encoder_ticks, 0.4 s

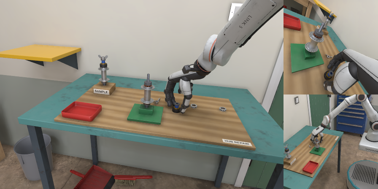R joints -19 27 106 45 20 -72, 644 275 41, 1 1 -100, 75 66 1, 48, tips 21 31 176, 33 100 178, 9 99 178, -14 57 87, -31 56 79. Torso joints 445. Base. Camera -74 291 401, 90 17 -41, 20 -98 4
1834,2355,3253,2555,2281,1233,48,21,31,176,33,100,178,9,99,178,-14,57,87,-31,56,79,445,0,0,2048

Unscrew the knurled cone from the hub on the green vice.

1827,2292,3238,2373,2334,1408,44,21,34,177,33,99,178,9,99,178,-14,57,91,-30,57,83,445,0,0,2048
